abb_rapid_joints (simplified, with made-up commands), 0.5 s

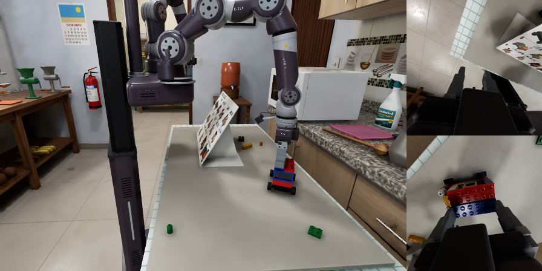R joints 33 49 23 95 0 12 8, 375 -395 926, 1 0 -100, -66 -75 0, 89. L joints 40 -4 32 120 0 33 -41, 266 361 1139, 0 0 -100, -2 -100 0, 40. Torso joints 863. Base. Camera -119 -949 1262, 32 88 -34, 94 -34 1
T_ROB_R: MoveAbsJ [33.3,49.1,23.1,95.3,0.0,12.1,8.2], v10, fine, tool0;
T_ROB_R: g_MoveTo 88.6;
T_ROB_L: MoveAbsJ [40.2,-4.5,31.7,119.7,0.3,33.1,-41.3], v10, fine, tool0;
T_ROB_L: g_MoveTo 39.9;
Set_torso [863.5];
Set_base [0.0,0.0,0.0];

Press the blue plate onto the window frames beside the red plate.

T_ROB_R: MoveAbsJ [33.3,49.8,23.2,94.8,0.0,11.8,8.0], v10, fine, tool0;
T_ROB_R: g_MoveTo 79.0;
T_ROB_L: MoveAbsJ [40.1,-4.5,31.7,119.7,0.3,33.1,-41.2], v10, fine, tool0;
Set_base [-0.2,-0.2,0.0];
